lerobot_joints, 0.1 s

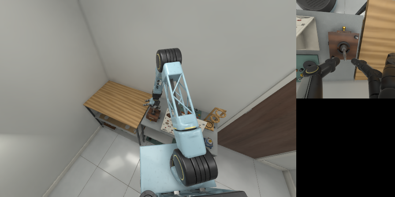R joints -7 57 -1 107 14 9 -69, 693 71 204, 10 3 -99, 48 88 8, 33, tips 0 -29 175, 30 122 159, 0 27 178, -30 124 157. Torso joints 860. Base. Camera 17 197 1187, 64 -5 -77, -8 -100 0
{"j1.pos": -6.6, "j2.pos": 57.4, "j3.pos": -1.1, "j4.pos": 107.3, "j5.pos": 14.4, "j6.pos": 9.4, "j7.pos": -69.3, "grip.pos": 22, "thumb_x.pos": 0.0, "thumb_y.pos": -29.1, "thumb_z.pos": 175.4, "index_x.pos": 30.3, "index_y.pos": 122.0, "index_z.pos": 159.4, "middle_x.pos": 0.0, "middle_y.pos": 27.1, "middle_z.pos": 178.0, "ring_x.pos": -30.3, "ring_y.pos": 124.1, "ring_z.pos": 157.4, "t1.pos": 859.9, "forward.pos": 0.0, "left.pos": 0.0, "turn_left.pos": 0.0}

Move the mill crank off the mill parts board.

{"j1.pos": -4.6, "j2.pos": 57.1, "j3.pos": -1.3, "j4.pos": 105.3, "j5.pos": 12.6, "j6.pos": 11.8, "j7.pos": -70.9, "grip.pos": 22, "thumb_x.pos": 0.0, "thumb_y.pos": -29.4, "thumb_z.pos": 175.3, "index_x.pos": 30.3, "index_y.pos": 125.4, "index_z.pos": 156.1, "middle_x.pos": 0.0, "middle_y.pos": 27.3, "middle_z.pos": 177.9, "ring_x.pos": -30.3, "ring_y.pos": 124.6, "ring_z.pos": 157.2, "t1.pos": 859.7, "forward.pos": 0.0, "left.pos": 0.0, "turn_left.pos": 0.0}
